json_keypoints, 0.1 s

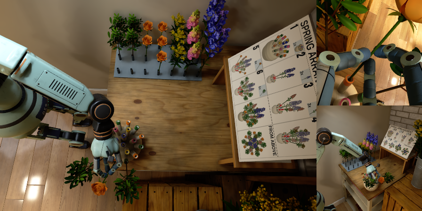R 445 -319 188, 6 -75 -66, -99 3 -12, 9, tips 0 -7 143, 11 9 147, -14 9 148. Base. Camera 589 -324 955, 4 32 -95, 100 1 4
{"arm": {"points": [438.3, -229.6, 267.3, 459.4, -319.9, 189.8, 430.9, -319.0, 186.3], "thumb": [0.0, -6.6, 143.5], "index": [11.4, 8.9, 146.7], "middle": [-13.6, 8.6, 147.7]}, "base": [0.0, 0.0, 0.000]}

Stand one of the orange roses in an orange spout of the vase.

{"arm": {"points": [439.3, -226.6, 263.3, 456.2, -316.8, 185.3, 436.3, -316.1, 182.8], "thumb": [0.0, 2.6, 137.9], "index": [8.2, 0.7, 143.5], "middle": [-11.7, 2.5, 145.7]}, "base": [0.0, -0.1, 0.000]}
